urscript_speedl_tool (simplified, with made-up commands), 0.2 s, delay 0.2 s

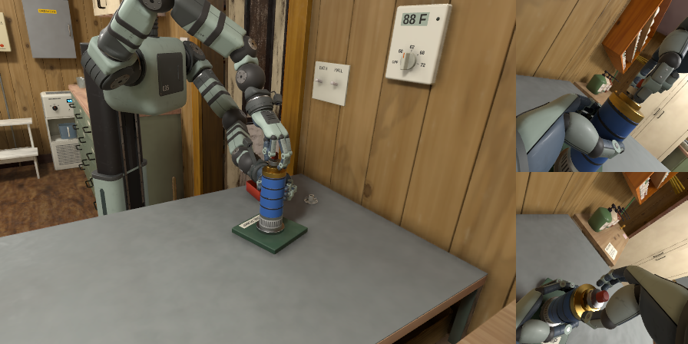R 51 272 760, 0 100 0, 56 0 -83, 46, tips 12 10 105, 20 68 106, 6 69 105, -8 34 56. L 53 345 764, -19 3 -98, -98 1 19, 52, tips 13 -7 105, 17 -71 105, 3 -71 105, -10 -70 102. Base. Camera 470, 2 37 93, 100 -4 0

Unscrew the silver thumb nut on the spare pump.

right: speedl(in_tool([-0.002, 0.003, -0.005, 0.00, 0.00, 0.00]), a=5)
right: rq_move(162)
right: set_thumb([0.000, 0.037, 0.000])
right: set_index([0.000, -0.035, 0.000])
right: set_middle([0.000, -0.037, 0.000])
right: set_ring([0.000, 0.000, 0.000])
left: speedl(in_tool([0.000, 0.000, 0.000, 0.00, 0.00, 0.00]), a=5)
left: rq_move(138)
left: set_thumb([0.000, 0.000, 0.000])
left: set_index([0.000, 0.000, 0.000])
left: set_middle([0.000, 0.000, 0.000])
left: set_ring([0.000, 0.000, 0.000])
set_base([0.000, 0.000, 0.00])
